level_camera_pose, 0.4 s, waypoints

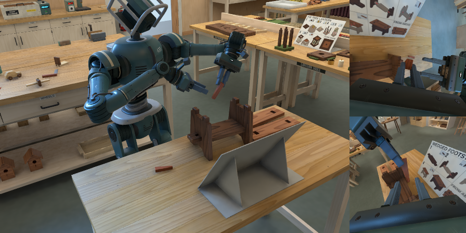R 102 524 1219, 86 50 13, 15 0 -99, 38. L 178 510 1244, -38 79 -49, -86 -50 -13, 15. Base. Camera 1726, -2 47 88, 100 4 0
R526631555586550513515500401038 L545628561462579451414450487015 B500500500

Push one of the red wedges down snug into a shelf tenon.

R524630555585550513515500401038 L555620570460581457408462514000
